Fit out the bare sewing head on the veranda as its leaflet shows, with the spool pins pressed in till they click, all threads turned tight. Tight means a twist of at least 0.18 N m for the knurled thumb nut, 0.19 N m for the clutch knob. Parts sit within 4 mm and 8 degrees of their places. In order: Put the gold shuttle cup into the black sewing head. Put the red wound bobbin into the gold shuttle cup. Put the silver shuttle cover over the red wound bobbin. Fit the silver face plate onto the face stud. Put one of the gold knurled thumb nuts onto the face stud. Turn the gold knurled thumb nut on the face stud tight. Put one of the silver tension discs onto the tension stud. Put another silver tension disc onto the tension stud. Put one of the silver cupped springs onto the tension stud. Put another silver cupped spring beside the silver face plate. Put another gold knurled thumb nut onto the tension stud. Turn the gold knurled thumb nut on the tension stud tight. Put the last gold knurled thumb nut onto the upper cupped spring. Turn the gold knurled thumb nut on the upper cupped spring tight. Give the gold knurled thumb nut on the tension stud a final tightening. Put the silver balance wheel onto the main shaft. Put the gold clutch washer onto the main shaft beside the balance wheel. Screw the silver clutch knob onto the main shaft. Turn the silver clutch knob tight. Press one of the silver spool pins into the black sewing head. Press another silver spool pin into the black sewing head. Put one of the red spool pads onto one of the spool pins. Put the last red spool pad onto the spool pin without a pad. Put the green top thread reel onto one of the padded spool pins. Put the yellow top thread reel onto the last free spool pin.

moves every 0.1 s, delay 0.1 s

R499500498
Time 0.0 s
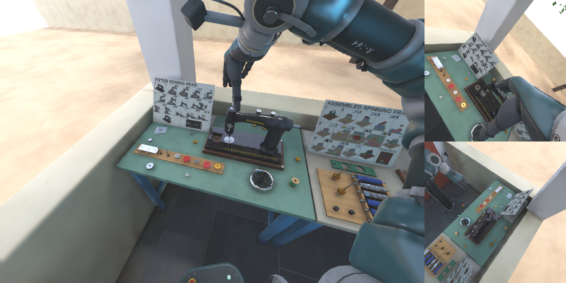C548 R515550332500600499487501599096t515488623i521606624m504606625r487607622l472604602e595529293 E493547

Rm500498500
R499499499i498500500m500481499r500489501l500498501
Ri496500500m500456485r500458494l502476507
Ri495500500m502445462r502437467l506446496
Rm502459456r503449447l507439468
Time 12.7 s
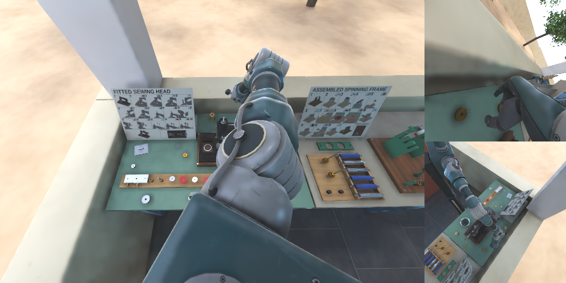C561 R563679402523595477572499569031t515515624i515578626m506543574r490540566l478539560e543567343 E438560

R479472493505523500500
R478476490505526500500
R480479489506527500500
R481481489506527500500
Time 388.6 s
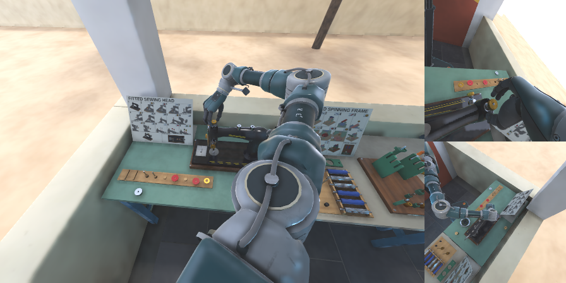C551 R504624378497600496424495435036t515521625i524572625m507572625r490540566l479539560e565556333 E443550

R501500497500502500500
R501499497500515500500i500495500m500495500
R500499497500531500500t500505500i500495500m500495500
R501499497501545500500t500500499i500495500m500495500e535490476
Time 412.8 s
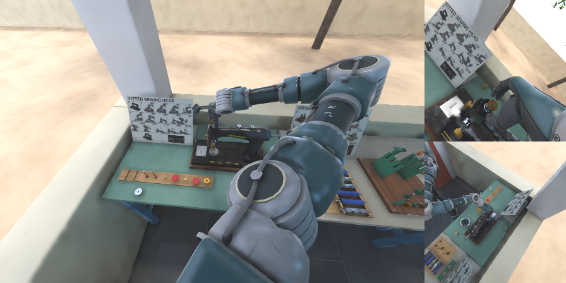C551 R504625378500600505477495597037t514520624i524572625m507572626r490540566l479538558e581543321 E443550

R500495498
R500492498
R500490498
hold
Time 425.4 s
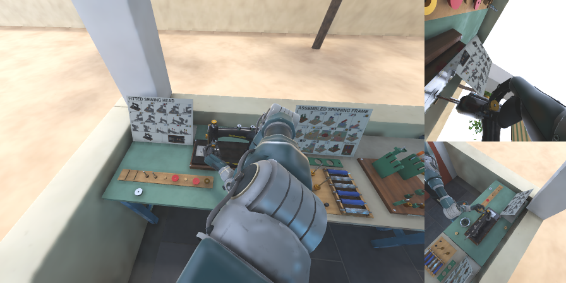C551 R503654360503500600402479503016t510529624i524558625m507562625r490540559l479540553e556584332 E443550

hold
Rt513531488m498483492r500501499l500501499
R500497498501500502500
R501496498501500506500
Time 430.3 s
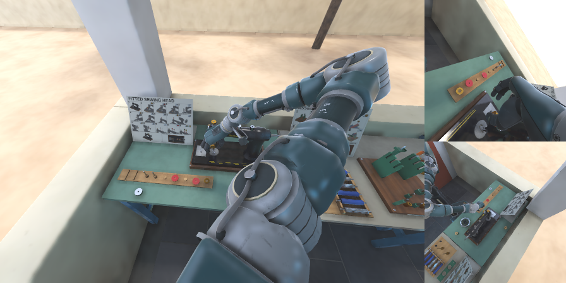C551 R503644352500600508404502473037t515521624i524573625m506573625r490540566l479539559e578544323 E443550

R499492504493497499500
R501484501
R501486498499500500500
hold
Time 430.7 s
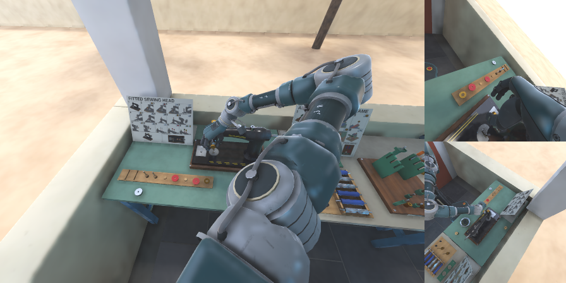C551 R503641354501600500405501469037t515521624i524573625m506573625r490540566l479539559e578545323 E443550

hold
hold
R500500499
hold
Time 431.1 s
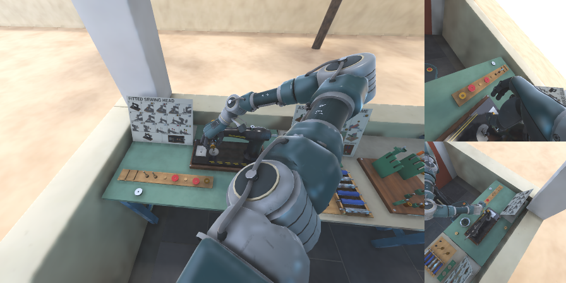C551 R503640354501600499405501470037t515521624i524573625m506573625r490540566l479539559e578544323 E443550

Rt500498500i500503500
Rt500485501i500518499m500510500r500500506l500500501
Rt500465497i499537493m500530497r498508526l500500515
Rt500452487i497545486m499546489r495544547l497520540
Rt498460484i497537484m498541487r498576537l492562539
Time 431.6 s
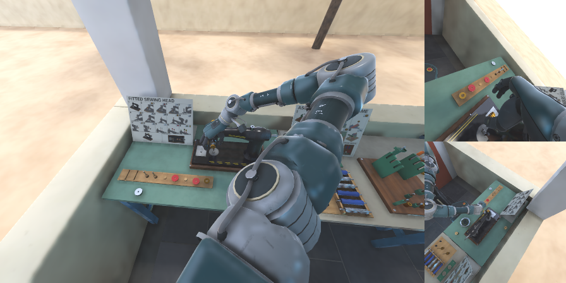C551 R503640354501600499405501470084t515497624i524600622m506593624r488542584l479538569e578544323 E443550

Rt500476484i498522487m498524489r499575513l490581511
Rm499513492l491562487
Rt501496496m500507495r501517493l499526483
Rr500511494l501507492
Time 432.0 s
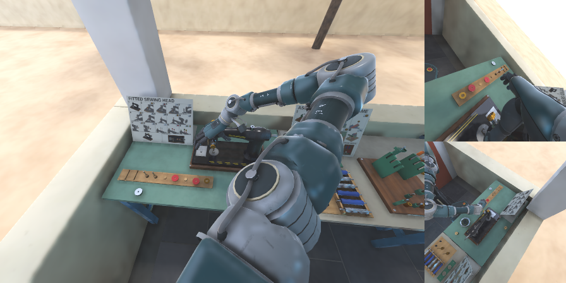C551 R503640354501600499405501470096t514465607i521629607m504626611r488620610l469616594e578544323 E443550

B497498500
B486492500
Rr500501499l500504496 B472483499
B461476499
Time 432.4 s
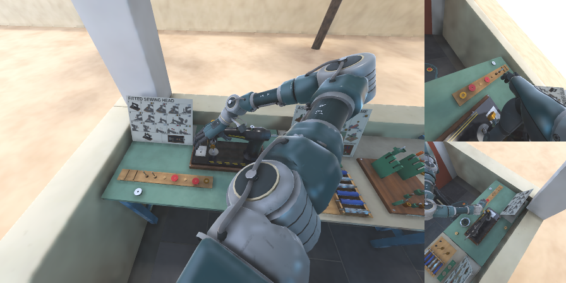C551 R504640354501600499405501470096t515464607i521630607m504630608r488631605l470620589e580544323 E443550

Rl499504495 B457473499
B460475499
B471482499
B487492500
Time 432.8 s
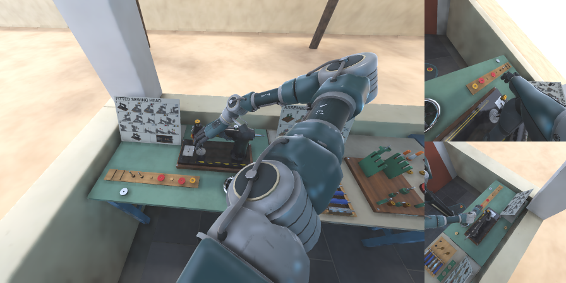C551 R503640354500600500405500470096t515464607i521630607m504630608r488631605l470624584e577544323 E443550

hold
hold
hold
hold
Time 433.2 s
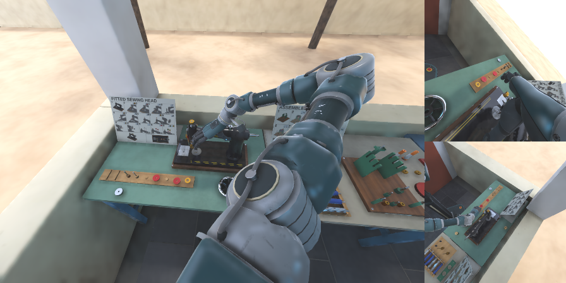C551 R503640353501600500405501470096t515464607i521630607m504630608r488631605l469625584e578544323 E443550

hold
hold
hold
hold
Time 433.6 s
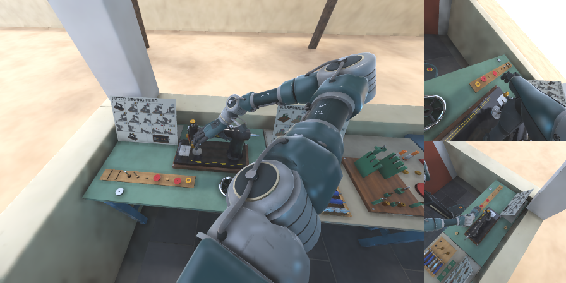C551 R503640354501600499405501470096t515464607i521630607m504630608r488631605l469625584e578544323 E443550

R503507494500503500500t500502502i500498503m500498502r500498502l500499502
R507515489500508500500t500505505i500495505m500495505r500495504l501497504
R510519485500515500500r500495504
R509517485501522500500t500504504i500495504m500495504r500495504l501496504
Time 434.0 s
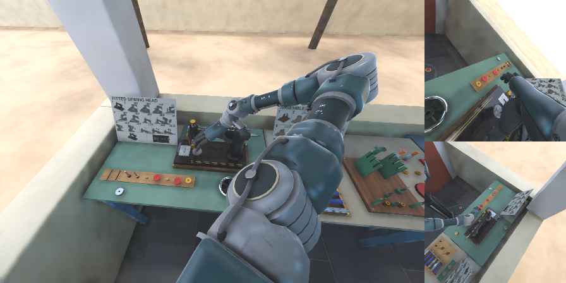C551 R505643352501600499403501475096t515466609i521628609m504628610r488629606l470624585e579543323 E443550

R508514486501526500500t501502501i500498501m500499500
R506512487500528500500t501508504i500494503m500497501
R505510488500529499500t500501500i500499500m499500500
R504509489500529499500t500505502i500496502m500497501
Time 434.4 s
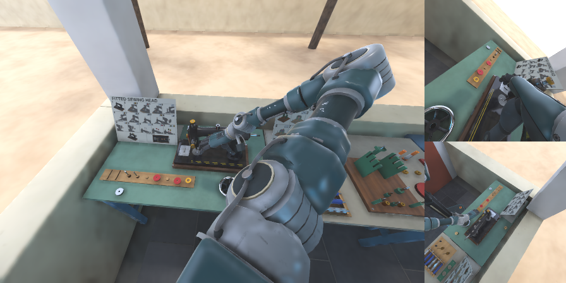C551 R508650346501600499400501510096t515470613i521622613m504624613r488624610l471620589e579539321 E443550

R503508490501528500500t500496498i500502499m500500501l500501499
R503508491501528500500t500500501i500501500l501500500
R504509490501529500500t500507504i500497502m500498501
R506511490501529500500t500499500i500501500m500501500l500501500
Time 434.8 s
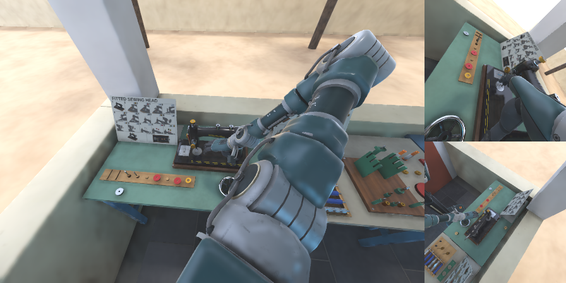C551 R511654342501600499416502554096t515472614i521622613m504623615r488624610l471620589e574536325 E443550

R507512489501529500500t500497498l500499501
R507513489500528500500m500502499l500500501
R508514488500528499500
R508515488500528499500
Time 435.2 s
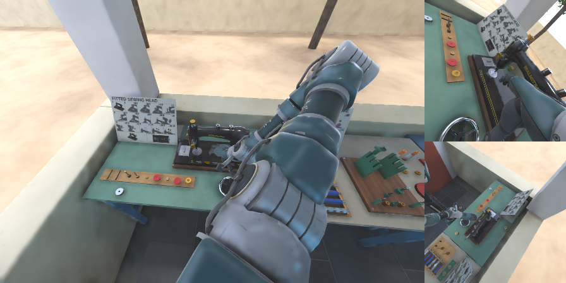C551 R513659338501600499441501581096t515471613i521622613m504624615r488624610l471619590e573541327 E443550

R509516488501529499500
R510518488501529500500
R511519487501528500500
R511520487500528500500
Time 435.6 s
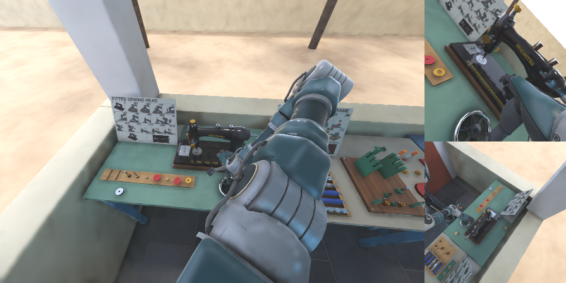C551 R518666333501600499484501599096t515471613i521623613m504624614r488624610l471620590e569555331 E443550

R511522486500528500500
R511525487500528499500
R510529488501527499500
R509531489501525500500
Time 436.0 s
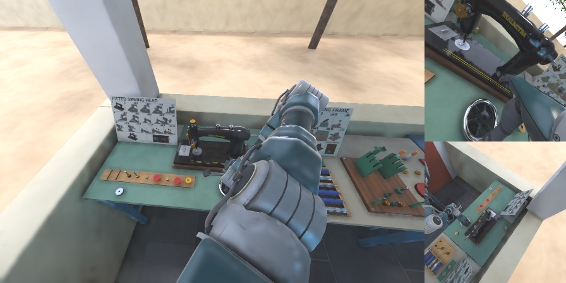C551 R522675329500600499520501598096t515471613i521623613m504624614r488624610l471620590e565566332 E443550

R507530491500517500500
R504525495500509500500
R502514497500504499500
hold
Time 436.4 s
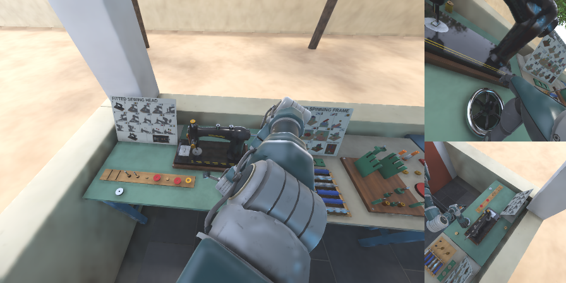C551 R525687325500600499544500590096t515471613i521623613m504624614r488624610l471620590e560578332 E443550

R499500499500500500500
hold
hold
Re507501496
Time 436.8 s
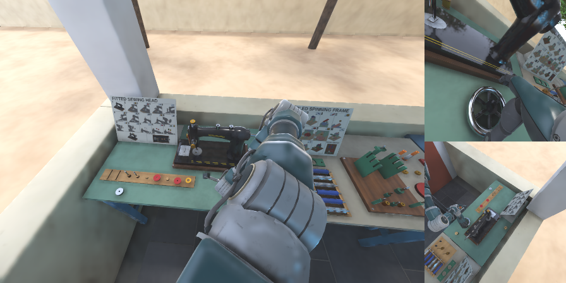C551 R525688325500600499546500589096t515471613i521623613m504624614r488624610l471620590e560579332 E443550

Re511503493
Re512504492
Re511504492
R499499500e512504491
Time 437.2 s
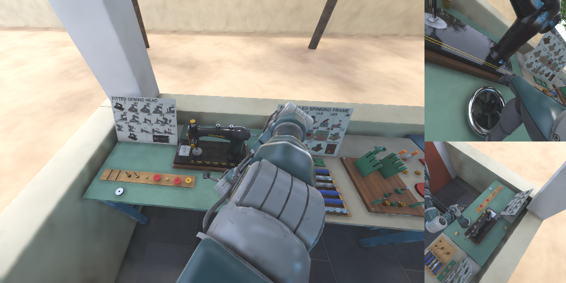C551 R525688325501600499546500589096t515471613i521623613m504624614r488624610l471620590e563581330 E443550

Re512505490
Re513505489
Re513506488
Re514507487
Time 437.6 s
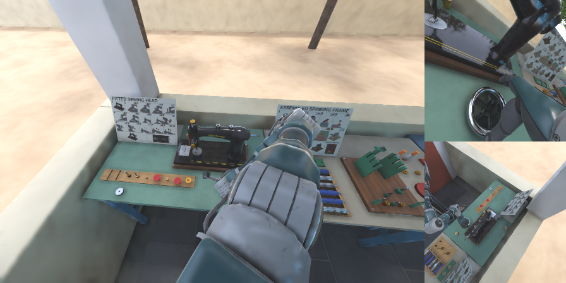C551 R525688325501600499546501589096t515471613i521623613m504624614r488624610l471620590e568583326 E443550

R499500499500499500500e514508485
Re515509483
Re515511480
Re517512477
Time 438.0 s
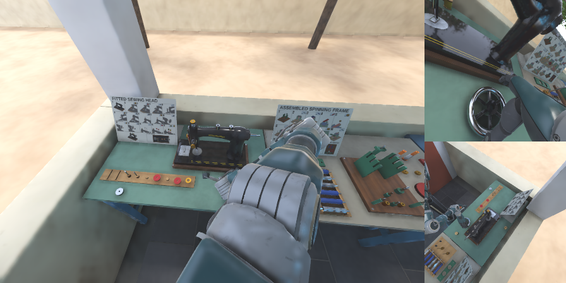C551 R525688325501600499545501589096t515471613i521623613m504624614r488624610l471620590e576588317 E443550

Re517514473
Re517516469
R499500499501500500500e516518466
Re514519463
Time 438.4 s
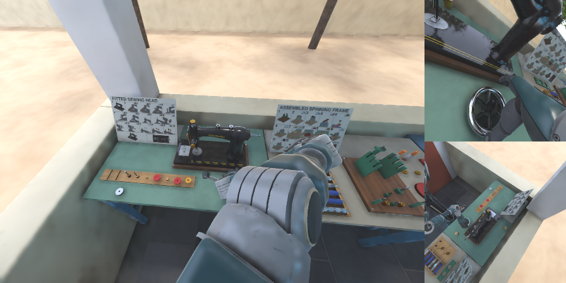C551 R525688325501600499545501589096t515471613i521623613m504624614r488624610l471620590e581593308 E443550

Re512521459
R500500500e510521456
Re506522455
R500499499e502522454
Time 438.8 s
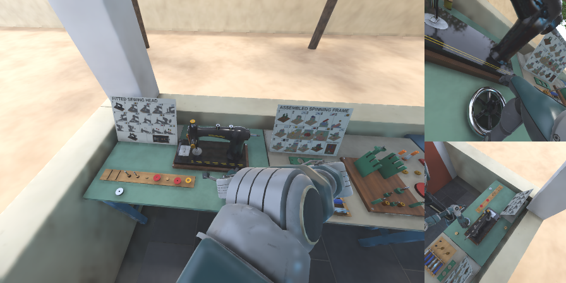C551 R525688325501600499545501589096t515471613i521623613m504624614r488624610l471620590e586601292 E443550

R500499499e498522452
Re493522452
Re489522453
R500500500e484522454
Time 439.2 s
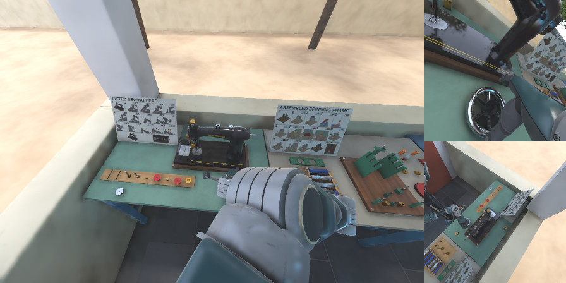C551 R525688325501600499545501589096t515471613i521623613m504624614r488624610l471620590e584613268 E443550

Re486516465
hold
R499500500
hold
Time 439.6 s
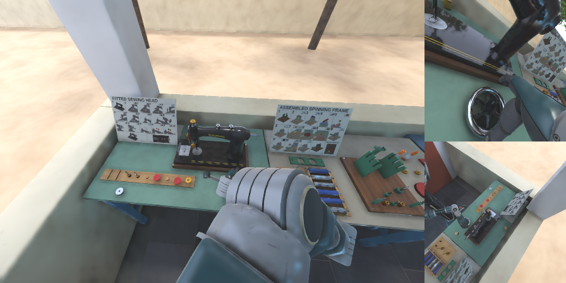C551 R525688326500600499545501589096t515471613i521623613m504624614r488624610l471620590e581617259 E443550

hold
R499509498
R499518498
R499522498500501500500
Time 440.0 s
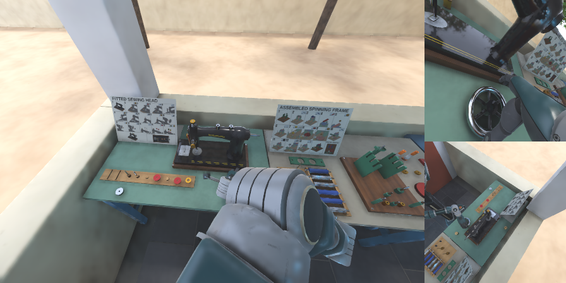C551 R525691325501600499545501589096t515471613i521623613m504624614r488624610l471620590e580617258 E443550

R499519499
R498512499
hold
hold
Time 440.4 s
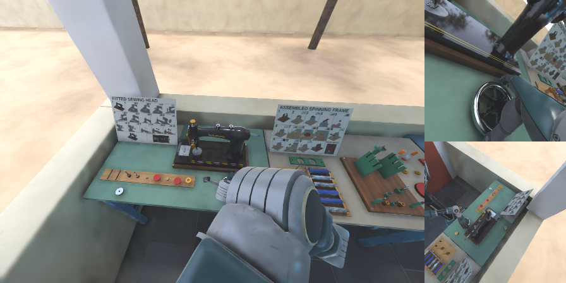C551 R525697325500600499546501589096t515471613i521623613m504624614r488624610l471620590e577620258 E443550

hold
Rt500504503i500494504m500495504r500496504l501496504
hold
Ri500495504m500495504r500495504l501496504
Rt500502501i500496503m500495504r500493504l500495504
Ri500495503m500495503r500493504l500495504
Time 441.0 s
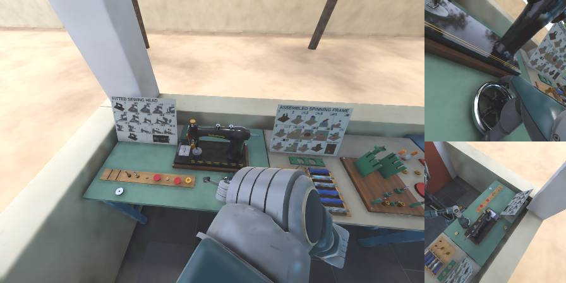C551 R525697325500600499546501589096t515474616i521617617m504618618r488619615l472615594e577620257 E443550

Rt500502501i500499500m500494503r500494503l500495504
Rt500504502m500494503r500495503l500495504
Rt500505503m500495503r500496503l500495504
Rt500505503m500501500r500496503l500496503
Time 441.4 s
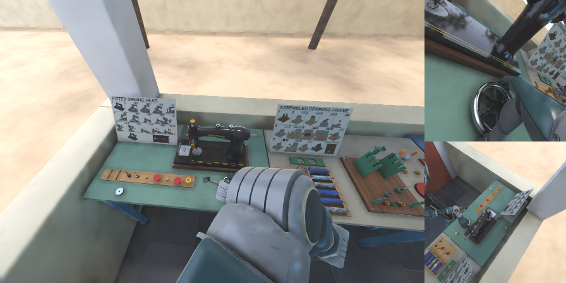C551 R525697325500600499546501589096t515477617i521616618m504613622r488612618l472610599e577620257 E443550

Rt500504502i500498501m500498500r500498501l500499501
Rt500516505i500492503m500493501r500497501
Rt501528506i499485505m500488502
Rt501531506i499485505m500487502r500495501
Ri499484506m500485503r500492502l500499500
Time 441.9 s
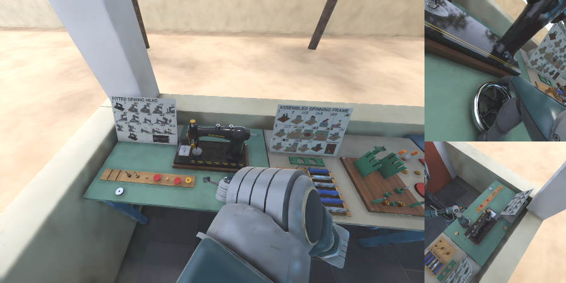C551 R525697325500600499546501589096t516483620i521613619m504613622r487611620l472606601e577620258 E443550

R500495500t499529505r501492502
R500484500
R503470503498502503500t497529504i499483505r502494502e513489504
R506459506495505508500e519482506
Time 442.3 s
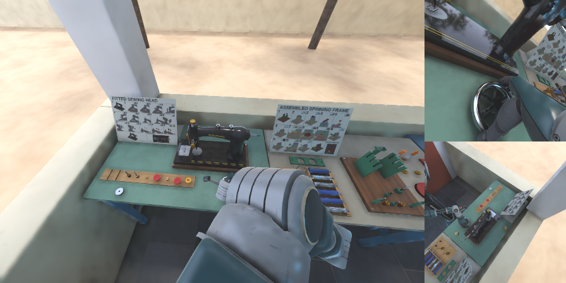C551 R525693325500600499546501589096t517484620i521614619m503613623r487609620l473602603e578619257 E443550

R512457510493509513500e521479505
R516465513491511517500t496527504m501483503r502491502
R520475514489513519500
R521482515488513521500
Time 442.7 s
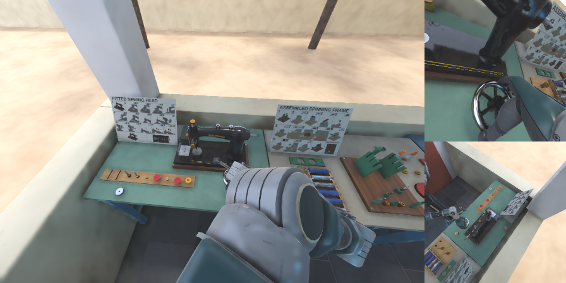C551 R530679329479597489556521580096t517485621i521615619m503614623r487610620l473602603e586612258 E443550

R522486515488514521500
R524487516489514521500t495526503i499481506m501482502r503491502
R527486518489514521500
R531484520489514521500e501499505
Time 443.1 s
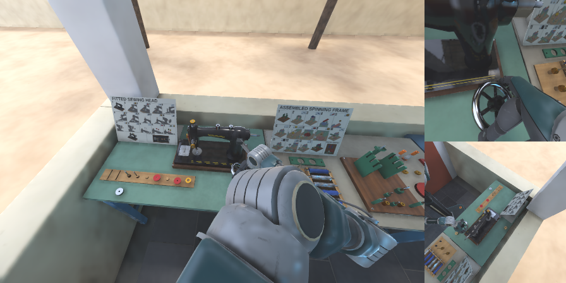C551 R539673335448583480559552562096t516485621i522615618m504614623r487611620l473602603e590606258 E443550

R534482522488514521500e496506507
R536481522488514522500t494525503i498479506e497504513
R539479524489514521500
R541479525490514520500
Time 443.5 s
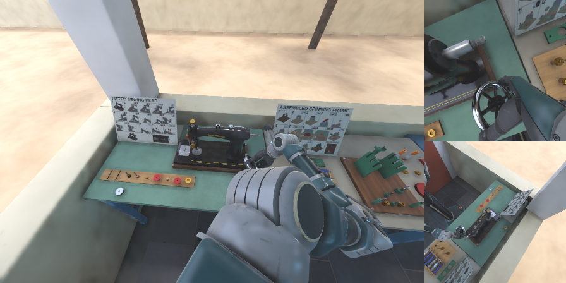C551 R555664346419556483547580536096t515486621i522616618m504615622r487612619l473603603e590606262 E443550

R541478525490513519500
R540477524490512519500
R538476525490512519500t496524503m501480503r504489503l499502499
R535476526490512519500
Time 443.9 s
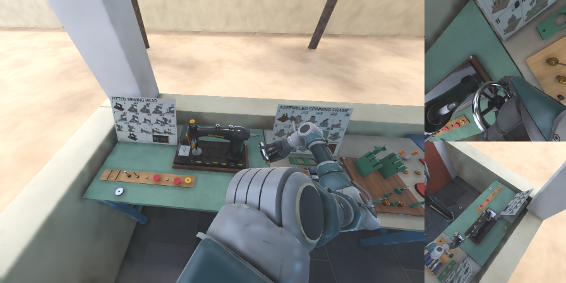C551 R572654357404528493527595516096t514486621i522615618m504615622r487612619l472603603e590603276 E443550

R525477526491512518500e497482548
R512479523492510515500t497523503r503489503
R497484518494508511500
R483487514495506508500
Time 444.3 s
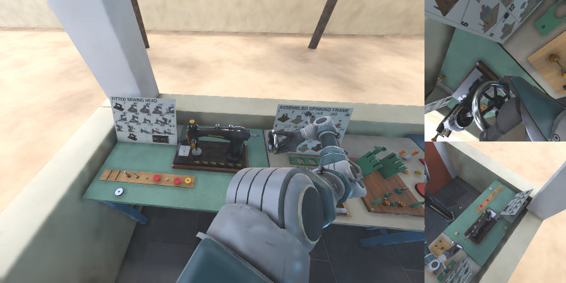C551 R579646366400508504508600503096t514486621i522615618m504615622r487612619l472605602e589598288 E443550

R475491509497504505500
R473495505498502503500
R479498502t497522503i497479506l500499500
hold
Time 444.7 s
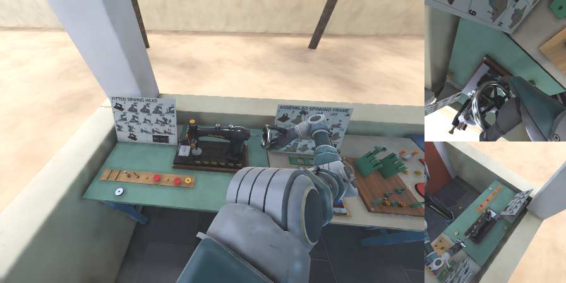C551 R569643371400501509500600499096t514486621i522615618m504615622r487612619l472604602e586602289 E443550

hold
R499499499t498521503r503488503l500502499
hold
hold
hold
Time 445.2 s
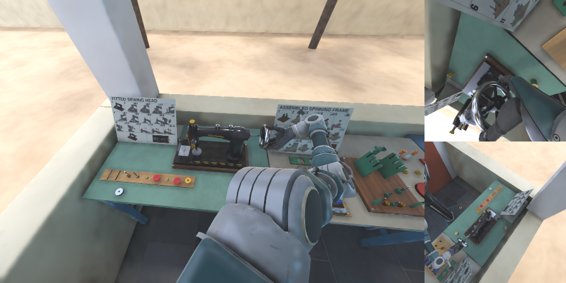C551 R569644371400501509501600499096t515485621i522615618m504615622r487611619l472605601e586602289 E443550

R498498498
hold
R498499499
hold
hold
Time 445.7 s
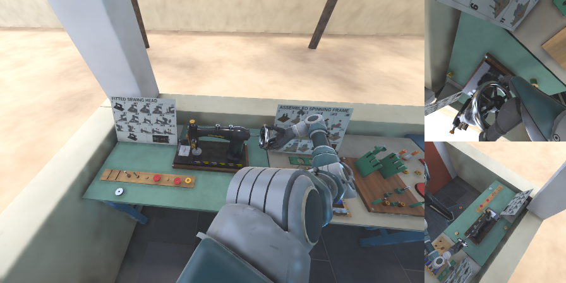C551 R568644371400501509501600499096t515485621i522615618m504614622r487611619l472605601e586602289 E443550

R493497500
R489496500500500501500
R486496500t497520503i496479506m500480503r504487503
R486498500
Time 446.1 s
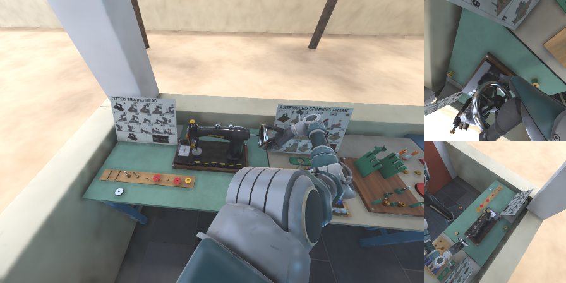C551 R566643371400500509500600499096t515485621i522615618m504614622r487611619l472605601e586603289 E443550

R488498501
R491499500
R493498500
R494499499
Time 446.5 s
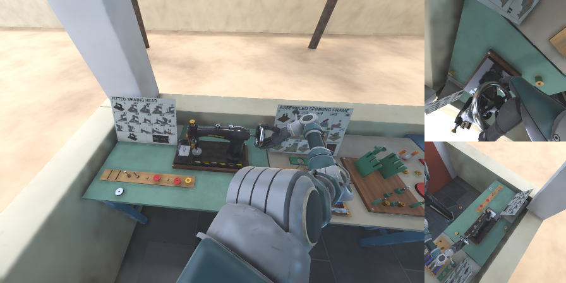C551 R562643372400500510500600499096t516485621i521615618m504614622r487611619l472605601e585604288 E443550

R494498499
hold
hold
R495497499
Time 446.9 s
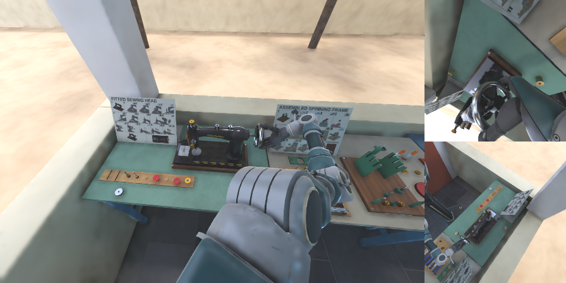C551 R561643372400500509500600499096t516485621i521615618m504614622r487611619l472605601e584604288 E443550

R496496499
R496496500t495521503i497478506m501480503
R496497502
R496498503
R496499502
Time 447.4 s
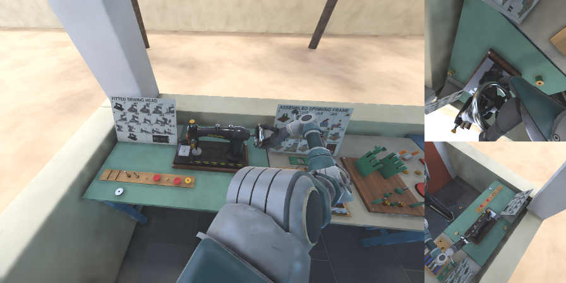C551 R561643372400500509500600499096t515485621i521614618m504614622r487611619l472605601e585604288 E443550

R498500501
R499500500
R499500499
R499500498
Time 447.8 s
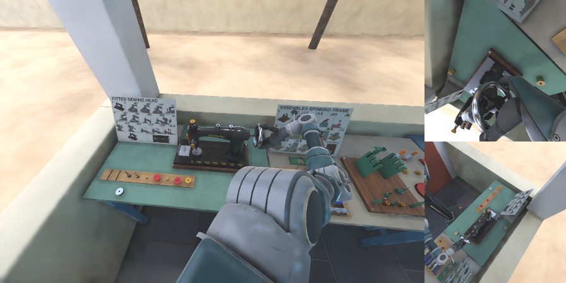C551 R561643372400499509499600499096t514485621i521614619m504614623r487611619l472605601e585604289 E443550

R499500497
R499499497
R499497497
R499496498
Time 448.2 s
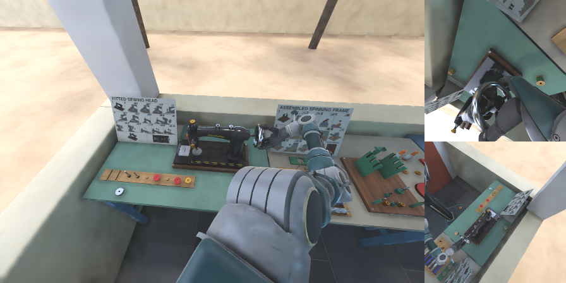C551 R561643372400499509499600499096t516484621i521614619m504614623r487610620l472605601e585605288 E443550

R498496499
R498496500
R497497501
R496498501
